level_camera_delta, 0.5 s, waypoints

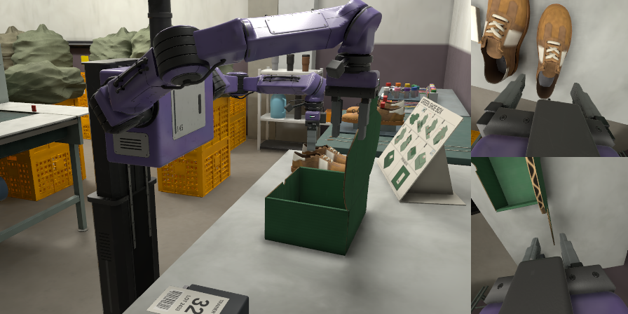R 228 200 870, -1 100 0, 90 0 -43, 41. L 275 397 1543, 1 100 0, -22 0 -97, 94. Base. Camera 508, 0 28 96, 100 1 0

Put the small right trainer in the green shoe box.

R501500500 L500570502500499500460 B500500500
